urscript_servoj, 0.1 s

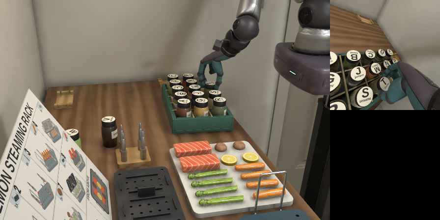R joints 70 53 57 145 54 -65 -42, 337 -131 963, -2 0 -100, 62 -79 -1, 34, tips 15 21 124, 23 70 125, 6 70 125, -11 43 56, -22 42 51. Torso joints 805. Base. Camera 632 997 1408, -11 -90 -43, -99 12 1
servoj([1.2196, 0.9164, 0.9951, 2.5338, 0.9362, -1.1345, -0.7317])
rq_move(164)
set_thumb([0.015, 0.021, 0.124])
set_index([0.023, 0.070, 0.125])
set_middle([0.006, 0.070, 0.125])
set_ring([-0.011, 0.043, 0.056])
set_little([-0.022, 0.042, 0.051])
set_torso([0.805])
set_base([0.000, 0.000, 0.0000])

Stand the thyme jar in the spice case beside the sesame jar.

servoj([1.1947, 0.9558, 0.9557, 2.5278, 0.8929, -1.1596, -0.7059])
rq_move(203)
set_thumb([0.016, 0.037, 0.121])
set_index([0.023, 0.064, 0.124])
set_middle([0.006, 0.063, 0.123])
set_ring([-0.011, 0.043, 0.055])
set_little([-0.022, 0.041, 0.051])
set_base([0.000, 0.000, 0.0001])
